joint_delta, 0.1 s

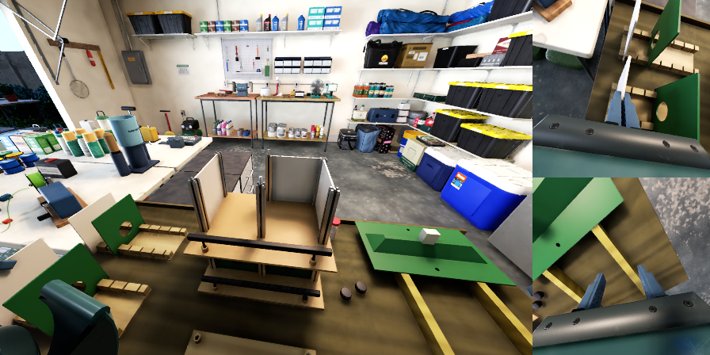R joints 97 63 -108 68 -83 81 16, 503 -497 155, 0 0 -100, -20 -98 0, 57. L joints 130 138 -96 86 -98 82 -41, 154 724 165, 56 11 -82, 20 -98 0, 3. Torso joints 489. Base. Head 19 31. Camera 114 30 570, 81 28 -51, 33 -94 0

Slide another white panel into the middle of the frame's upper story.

L498490525507499526513497 B500500500
